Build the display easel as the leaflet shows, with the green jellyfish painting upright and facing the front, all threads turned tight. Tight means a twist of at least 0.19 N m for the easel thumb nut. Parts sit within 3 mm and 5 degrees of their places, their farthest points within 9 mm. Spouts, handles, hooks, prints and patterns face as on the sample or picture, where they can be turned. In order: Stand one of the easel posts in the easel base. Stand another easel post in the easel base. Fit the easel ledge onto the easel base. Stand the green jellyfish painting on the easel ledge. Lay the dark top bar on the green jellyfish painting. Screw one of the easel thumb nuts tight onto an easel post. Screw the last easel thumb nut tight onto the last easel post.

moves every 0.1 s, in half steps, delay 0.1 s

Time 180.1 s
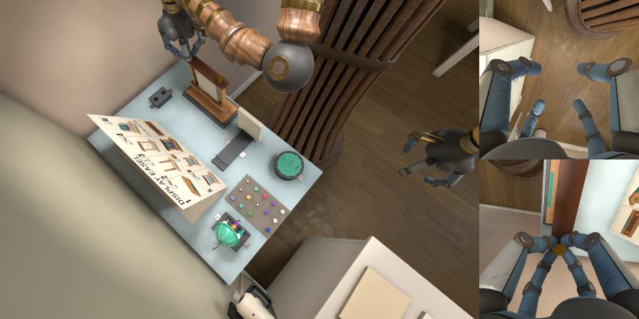C572 R449670410500600499401500488018t500482678i519499678m501520678r480501678e523602339 L642680305500600500458500591090t500555679i555500679m500445679r446500679e737583340

R498498503500576500500t500517490i475504484m497475485r524496485e463452463
R498498503500564500500
R500498503501560498500
R500498503500560500500t500515491i477503486m497478487r522496487
R500498503502560501500t500517490i475503484m497475485r524496485
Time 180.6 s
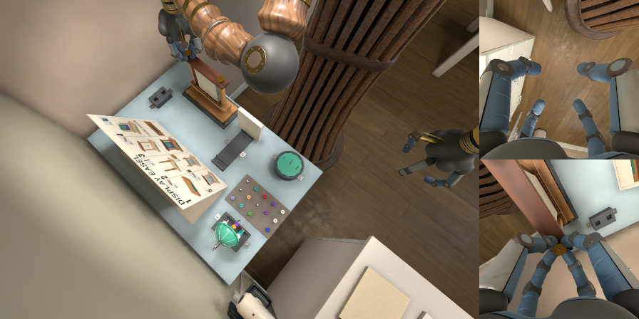C572 R449670410500600499415501553019t500482678i519499678m501520678r480501678e511589329 L642680305500600500458500591090t500555679i555500679m500445679r446500679e737583340

R499498502500560500500
R499498502500560500500
R500498503500558500500t500515491i478504486m497478487r522496487
R500498503501558498500t500512494i482504490m497483491r517496491
R500498503501560498500
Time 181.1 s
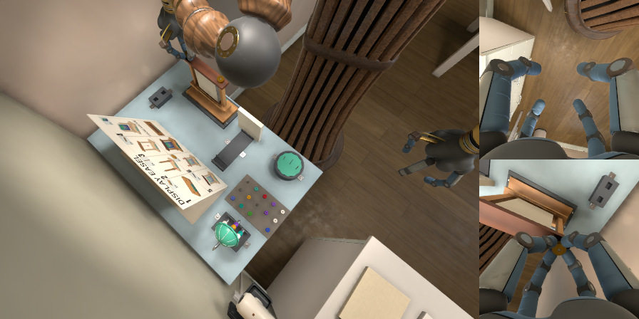C572 R449670410500600499457500590019t500482678i519499678m500520678r480501678e501577325 L642680305500600500458500591090t500555679i555500679m500445679r446500679e737583340

R499498502500560500500m497482490
R500498503500560500500r518496490
R500498503500560500500e459448495
R500498503500560500500t500514492i480503488m498480488r521497488
R499498502500560500500t500512493i483502490m498482490r518497490
